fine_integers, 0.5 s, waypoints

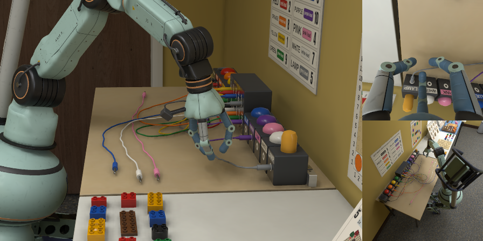R 265 -546 813, 20 -8 -98, 62 78 7, 31, tips 0 -24 147, 20 12 146, -20 12 146. Base. Camera -372 -1710 1292, 41 86 -29, 90 -43 1
26525,-54602,81284,9809,27556,-47,3070,0,-2357,14686,1998,1187,14639,-2020,1151,14637,0,0,0

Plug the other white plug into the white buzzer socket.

18700,-50256,80424,17676,25006,463,3058,0,-2351,14688,1978,1196,14651,-2043,1152,14639,12,-4,4
